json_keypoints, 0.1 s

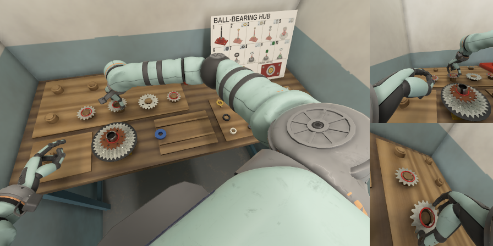R 582 -80 50, -10 4 -99, 98 16 -9, 42, tips 12 4 99, 13 78 99, 5 38 53. L 388 110 137, 17 -68 -71, -98 -5 -19, 0, tips 28 -65 80, 24 -92 101, 4 -34 54. Base. Camera 95 -42 577, 41 -34 -84, -58 -81 5
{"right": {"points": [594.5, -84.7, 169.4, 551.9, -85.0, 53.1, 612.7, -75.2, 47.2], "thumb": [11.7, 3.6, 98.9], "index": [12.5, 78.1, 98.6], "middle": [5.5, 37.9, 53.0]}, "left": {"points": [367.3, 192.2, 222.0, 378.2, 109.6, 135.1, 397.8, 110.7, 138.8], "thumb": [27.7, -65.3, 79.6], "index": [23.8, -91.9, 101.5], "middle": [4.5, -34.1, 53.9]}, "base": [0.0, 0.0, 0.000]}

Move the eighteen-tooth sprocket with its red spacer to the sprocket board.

{"right": {"points": [599.9, -85.3, 163.9, 561.7, -84.9, 47.8, 607.5, -77.5, 42.1], "thumb": [11.6, 12.9, 97.2], "index": [13.3, 64.8, 98.4], "middle": [5.5, 38.0, 53.0]}, "left": {"points": [367.1, 192.2, 222.1, 378.0, 109.6, 135.2, 397.6, 110.7, 138.9], "thumb": [27.5, -65.6, 79.8], "middle": [4.4, -34.1, 53.8]}, "base": [-0.1, 0.0, 0.000]}
